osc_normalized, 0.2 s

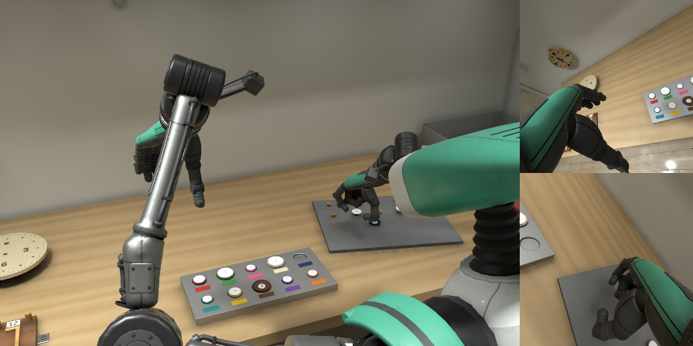R 566 -198 909, 0 1 -100, 98 20 1, 26, tips 16 19 106, 16 75 107, 6 44 74, -10 40 66, -21 39 60. L 467 285 1185, 0 0 -100, -100 0 0, 96, tips 15 12 123, 21 -106 124, 4 -106 125, -13 -107 122, -28 -104 102. Base. Camera -242 613 1578, 75 -50 -44, -57 -82 -3

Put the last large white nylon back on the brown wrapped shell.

[0.027, -0.280, -0.016, 0.002, 0.000, -0.035, 0.46, 0.000, 0.000, 0.000, 0.000, 0.000, 0.000, 0.000, 0.000, 0.000, 0.000, 0.000, 0.000, 0.000, 0.000, 0.000, 0.000, 0.000, 0.000, 0.000, 0.000, 0.000, -1.00, 0.000, 0.000, 0.000, 0.000, 0.000, 0.000, 0.000, 0.000, 0.000, 0.000, 0.000, 0.000, 0.000, 0.000, 0.000, 0.000, 0.000, 0.000]
